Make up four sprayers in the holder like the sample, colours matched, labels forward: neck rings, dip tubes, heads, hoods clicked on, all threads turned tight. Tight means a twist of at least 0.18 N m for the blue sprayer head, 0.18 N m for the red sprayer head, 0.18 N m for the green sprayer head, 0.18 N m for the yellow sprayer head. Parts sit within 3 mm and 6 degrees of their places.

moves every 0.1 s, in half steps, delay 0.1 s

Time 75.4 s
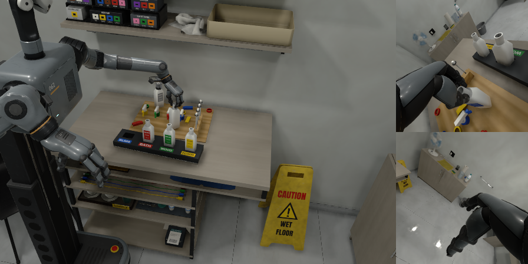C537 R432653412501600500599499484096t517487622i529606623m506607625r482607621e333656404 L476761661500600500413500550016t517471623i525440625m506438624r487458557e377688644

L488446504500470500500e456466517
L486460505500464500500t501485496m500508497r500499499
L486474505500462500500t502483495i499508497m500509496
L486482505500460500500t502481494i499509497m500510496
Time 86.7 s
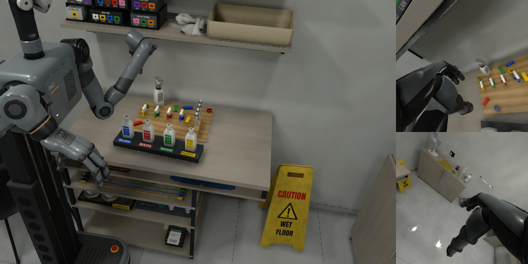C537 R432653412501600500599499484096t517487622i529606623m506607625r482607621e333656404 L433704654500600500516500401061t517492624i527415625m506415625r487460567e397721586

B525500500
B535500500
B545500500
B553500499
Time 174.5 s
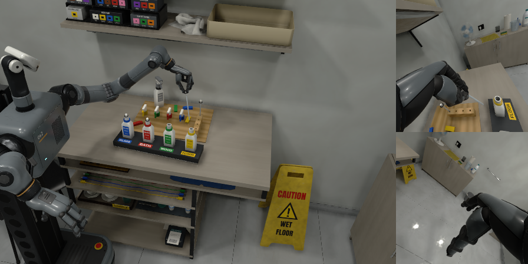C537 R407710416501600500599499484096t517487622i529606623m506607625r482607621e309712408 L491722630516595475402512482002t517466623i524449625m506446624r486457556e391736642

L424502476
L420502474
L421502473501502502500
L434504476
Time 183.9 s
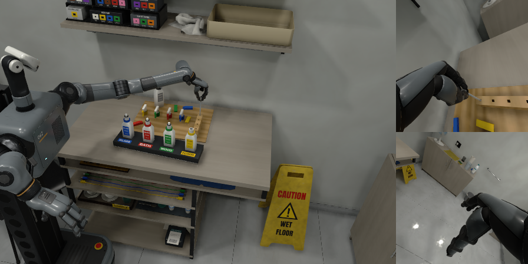C537 R407710417501600500599499484096t517487622i529606623m506607625r482607621e309712408 L514759676500600501406501467002t517464623i524445624m506445624r487458557e409724632

L498422452494504502500i500504499m500505498
L501448418491504501500t501490497e487506509
L502470400488504501500
L503478394487506502500t501488496i500506498m500507497
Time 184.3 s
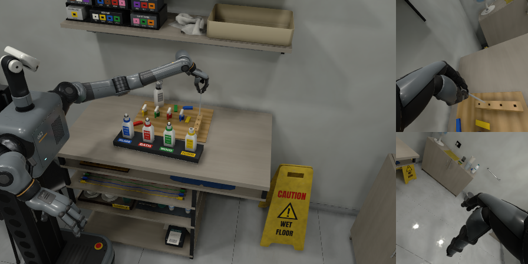C537 R407710416501600500599499484096t517487622i529606623m506607625r482607621e309712408 L513743666500600497405499468003t517464623i524445624m506445625r486457556e409721634

L505480393486506500500t501487496
L510476394484508502500
L514466399482510503500
L516456402482510503500
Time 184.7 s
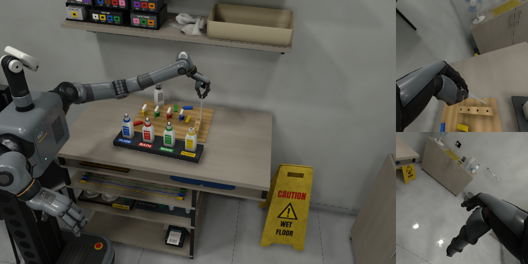C537 R407710416501600500599499484096t517487622i529606623m506607625r482607621e309712408 L514738643499599487404496473002t517463623i524445625m506445625r486457556e409724632

L515448411482512503500
L512442420482512503500
L507448438485510503500
L504460458490508503500
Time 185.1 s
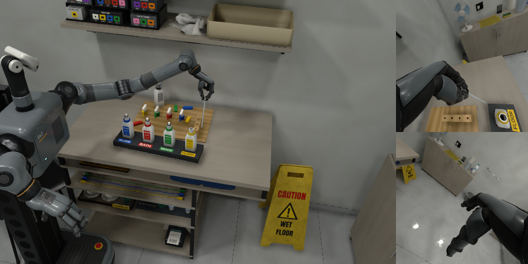C537 R407710416501600500599499484096t517487622i529606623m506607625r482607621e309712408 L517727623495597475402491482002t517463623i524445625m506445625r486457556e416720625

L502480479
L501494494497502500500
L500500503
hold
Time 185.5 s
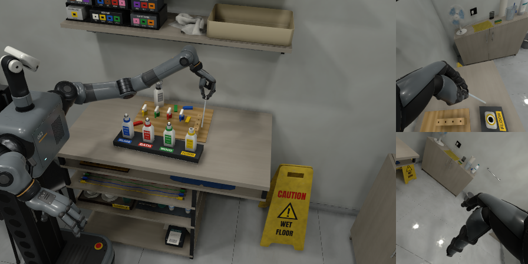C537 R407710416501600500599499484096t517487622i529606623m506607625r482607621e309712408 L518722617493595471402489486002t517463623i524445625m506445625r486457556e419717622

hold
hold
L474502501
L449504504
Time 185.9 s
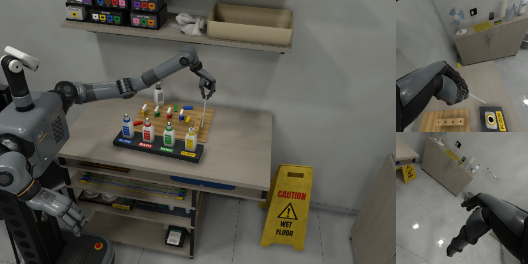C537 R407710416501600500599499484096t517487622i529606623m506607625r482607621e309712408 L518722617493595470402489486002t517463623i524445625m506445625r486457556e419717622

L436506507503500500500
L439508504
L460512496
L483516490503500500500
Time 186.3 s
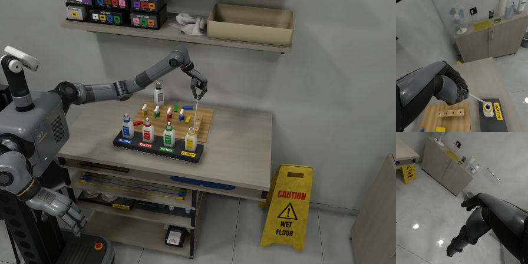C537 R407709417501600500599499484096t517487622i529606623m506607625r482607621e309712408 L505723618494596472402489486002t517463623i524445625m506445625r486457556e410727630

L496518488504500499500e489510508
L500516490
L498510497
hold
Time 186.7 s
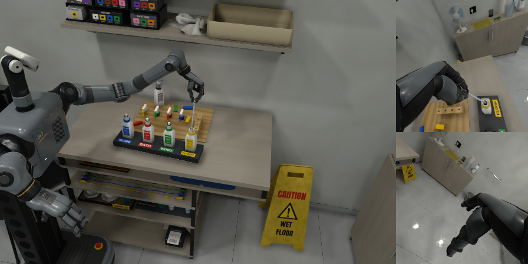C537 R407710416501600500599499484096t517487622i529606623m506607625r482607621e309712408 L504727616494596474402490485002t517463623i524445625m506445625r486457556e408729631

hold
L500500497
L502498499
L509484509498500501500
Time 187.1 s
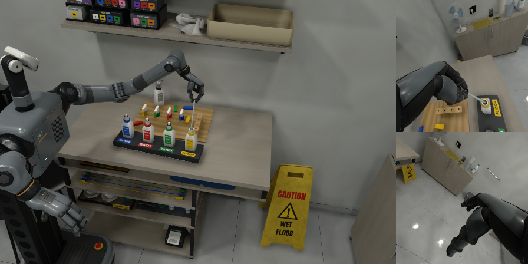C537 R407710416501600500599499484096t517487622i529606623m506607625r482607621e309712408 L504727616494596474402490486002t517463623i524445625m506445625r486457556e408729631

L519470516494500502500
L537474510
L553486502
L556494496500500500500
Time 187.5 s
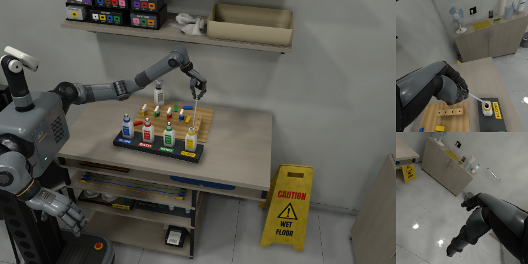C537 R407709417501600500599499484096t517487622i529606623m506607625r482607621e309712408 L509722618493595471402488486002t517463623i524445625m506445625r486457556e414721627

L548496495
L528498497
Lt500488496
hold
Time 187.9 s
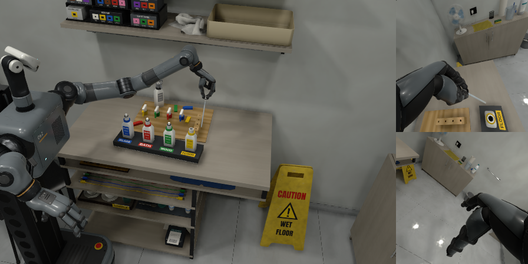C537 R407710416501600500599499484096t517487622i529606623m506607625r482607621e308712408 L518722617493595471402488486002t517463623i524445625m506445625r486457556e419716623

hold
L477502502
L451504503
L436508504
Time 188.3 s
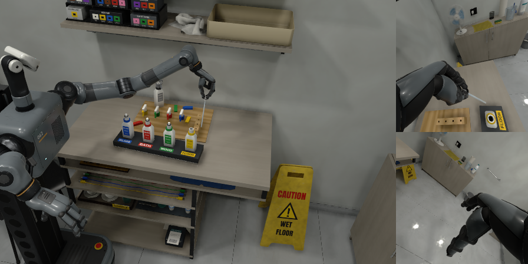C537 R407710416501600500599499484096t517487622i529606623m506607625r482607621e309712408 L515722617493595471402489486002t517463623i524445625m506445625r486457556e415721626

L439508504502500499500
L462512498
L484518492503500500500
L496520488503500500500
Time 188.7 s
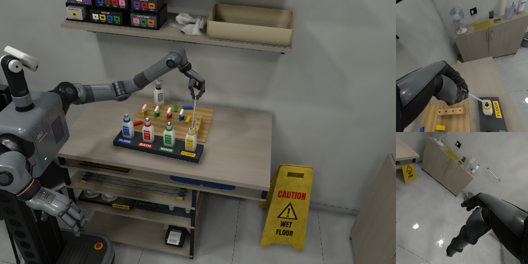C537 R407709417501600500599499484096t517487622i529606623m506607625r482607621e309712408 L504724618494596472402490486002t517463623i524445625m506445625r486457556e409727631

L499516488504500499500
L498508494
hold
hold
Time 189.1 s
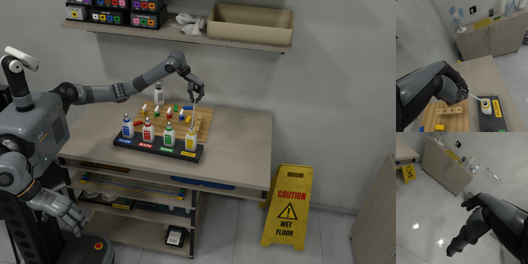C537 R407710416501600500599499484096t517487622i529606623m506607625r482607621e309712408 L504727616495597474402491485002t517463623i524445625m506445625r486457556e408729631

hold
L498510487507500500500
L493524473517500496500
L486544460524500493500
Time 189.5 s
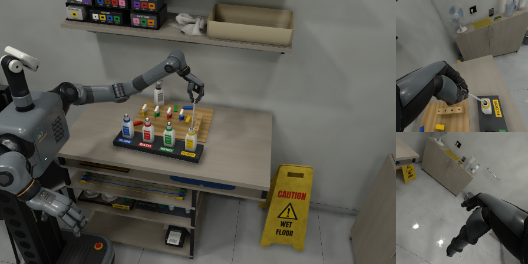C537 R407710416501600500599499484096t517487622i529606623m506607625r482607621e309712408 L504728615495597476402491485002t517463623i524445625m506445625r486457556e408729631

L486560456527500493500
L488574459527500493500
L491580467524500493500
L492584479517502496500
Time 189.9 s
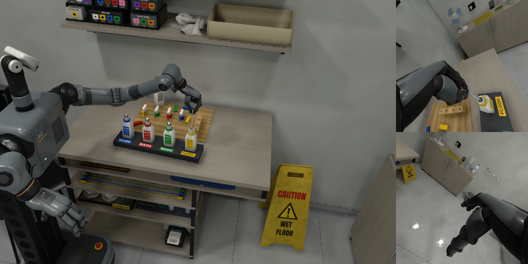C537 R407710416501600500599499484096t517487622i529606623m506607625r482607621e309712408 L501740607500600495401500484002t517463623i524445625m506445625r486457556e403737632

L496582491509502499500
L498566497503500498500
L500546500
L500524500500500500500
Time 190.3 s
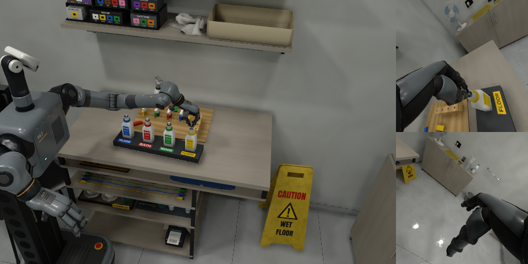C537 R407710416501600500599499484096t517487622i529606623m506607625r482607621e309712408 L500758605503600503401504485002t517463623i524445625m506445625r486457556e397745632

Lt501489496i500506497m500508496
L500500500
hold
Lt501491497i500504498m500506497
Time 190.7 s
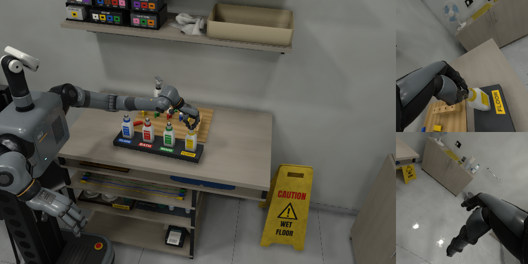C537 R407710416501600500599499484096t517487622i529606623m506607625r482607621e309712408 L500760605503600503401504485002t517464623i524445624m506445625r486457556e397745632

Lt500497499i500501500m500502499
L500500500t500501500i500499500m500499500
Lt500501500i500499500m500498500
Lt500502500i500498500m500498500
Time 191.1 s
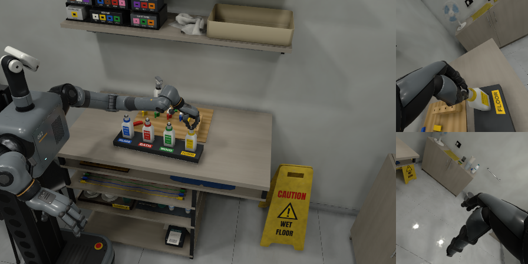C537 R407710416501600500599499484096t517487622i529606623m506607625r482607621e309712408 L500760605503600503401504485005t517465623i524444624m506444625r486457556e397745632

Lt500502500i500497500m500498500
Lt500505500i501494500m500493500r500501502
Lt500510500i501488501m500488500r500501505
Lt500514500i501485501m500485500r500501505
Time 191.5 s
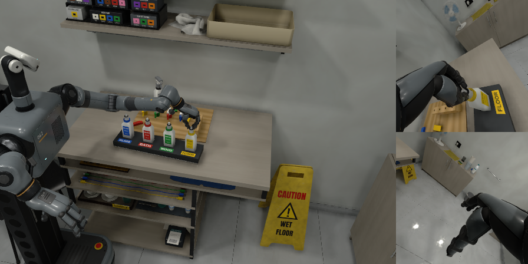C537 R407710416501600500599499484096t517487622i529606623m506607625r482607621e309712408 L500760605503600503401504485013t517469624i525439624m506439625r487458558e397745632

Lt500510500r500501506
Lr500501505
Lr500501504
hold
